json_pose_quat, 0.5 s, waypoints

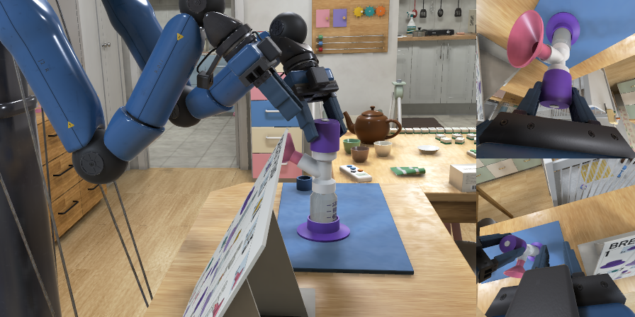R 550 -174 1098, 65 0 -76, 0 -100 0, 30. L 598 -46 1031, 36 -45 -82, 78 63 0, 54. Base. Camera 654 -1063 1255, -21 94 -26, 98 21 -3
{"right": {"position": [0.550, -0.174, 1.098], "rotation": [0.001, 0.939, 0.000, 0.343], "gripper": 0.030}, "left": {"position": [0.598, -0.046, 1.031], "rotation": [0.274, 0.410, 0.860, -0.132], "gripper": 0.054}, "base": [0.000, 0.000, 0.000]}

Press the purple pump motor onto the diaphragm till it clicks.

{"right": {"position": [0.548, -0.174, 1.100], "rotation": [0.001, 0.939, 0.000, 0.344]}, "left": {"position": [0.597, -0.045, 1.034], "gripper": 0.044}, "base": [-0.001, 0.000, 0.000]}
